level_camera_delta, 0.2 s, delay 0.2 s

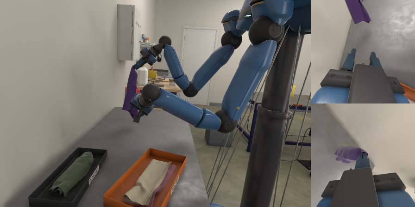R -113 82 1203, -74 68 6, -57 -66 49, 2. L -76 271 912, -30 56 77, 84 54 -7, 45. Base. Camera 469, 1 24 97, 100 -5 0

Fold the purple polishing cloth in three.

R501485472521480499499 L492496506506504502500 B500500500
